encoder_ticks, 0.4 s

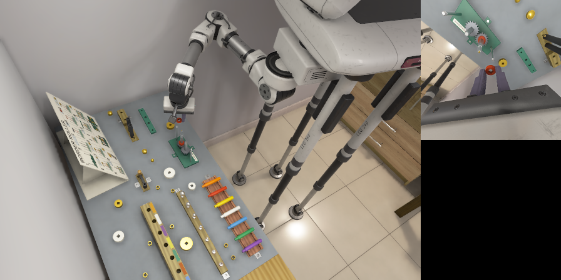R joints 74 97 -87 133 -86 98 -15, 577 -81 154, -4 -17 -98, 96 -27 0, 22. Torso joints 587. Base. Camera 761 652 1056, -25 -54 -81, -95 29 10
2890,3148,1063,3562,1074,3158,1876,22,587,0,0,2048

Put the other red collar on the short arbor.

2758,3153,1045,3572,1109,3142,2129,0,587,0,0,2048
